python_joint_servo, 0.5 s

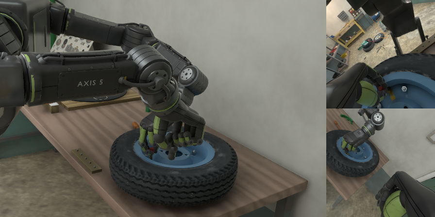R joints 122 85 -121 112 106 -55 -23, 422 -337 244, 0 0 -100, 70 71 0, 0, tips 21 44 81, 18 48 125, 6 44 75, -10 40 66, -22 39 60. L joints 78 7 -95 68 120 -82 -95, 402 -49 113, -2 0 -100, 88 48 -2, 2, tips 16 -37 124, 24 -52 125, 6 -55 124, -10 -43 56, -22 -42 51. Torso joints 468. Base. Camera 325 -1059 607, 9 93 -34, 99 -7 7
right.servo_j([2.121, 1.481, -2.105, 1.963, 1.850, -0.955, -0.402])
right.gripper.move(0.000)
right.move_thumb(0.021, 0.044, 0.081)
right.move_index(0.018, 0.048, 0.125)
right.move_middle(0.006, 0.044, 0.075)
right.move_ring(-0.010, 0.040, 0.066)
right.move_little(-0.022, 0.039, 0.060)
left.servo_j([1.369, 0.117, -1.652, 1.186, 2.089, -1.431, -1.660])
left.gripper.move(0.002)
left.move_thumb(0.016, -0.037, 0.124)
left.move_index(0.024, -0.052, 0.125)
left.move_middle(0.006, -0.055, 0.124)
left.move_ring(-0.010, -0.043, 0.056)
left.move_little(-0.022, -0.042, 0.051)
torso.move(0.468)
base.move(0.000, 0.000, 0.000)

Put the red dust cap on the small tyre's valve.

right.servo_j([2.123, 1.479, -2.104, 1.964, 1.850, -0.956, -0.399])
right.move_thumb(0.022, 0.044, 0.081)
right.move_middle(0.006, 0.043, 0.075)
right.move_ring(-0.009, 0.040, 0.066)
right.move_little(-0.022, 0.039, 0.059)
left.servo_j([1.403, -0.209, -1.740, 0.882, 1.896, -1.903, -2.513])
left.gripper.move(0.000)
left.move_thumb(0.013, -0.051, 0.119)
left.move_index(0.023, -0.050, 0.124)
left.move_middle(0.005, -0.042, 0.117)
left.move_little(-0.021, -0.042, 0.051)
